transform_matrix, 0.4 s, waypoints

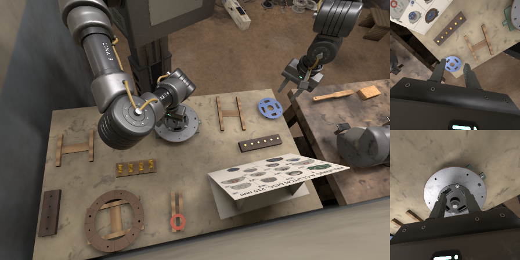R 316 -159 105, 0 0 -100, -78 -63 0, 42. L 549 200 309, 0 0 -100, -97 -22 0, 43. Base. Camera 672 -392 878, -31 34 -89, 61 79 9
right matrix: 0.626 -0.780 -0.004 0.316 -0.780 -0.626 0.001 -0.159 -0.003 0.003 -1.000 0.105; gripper: 0.042
left matrix: 0.222 -0.975 0.000 0.549 -0.975 -0.222 0.002 0.200 -0.002 -0.001 -1.000 0.309; gripper: 0.043
base: 0.000 0.000 0.000

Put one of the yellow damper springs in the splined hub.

right matrix: 0.222 -0.975 -0.006 0.346 -0.975 -0.222 -0.004 -0.222 0.002 0.007 -1.000 0.102; gripper: 0.046
left matrix: 0.222 -0.975 0.004 0.550 -0.975 -0.222 0.004 0.200 -0.003 -0.004 -1.000 0.309
base: 0.000 0.000 0.001
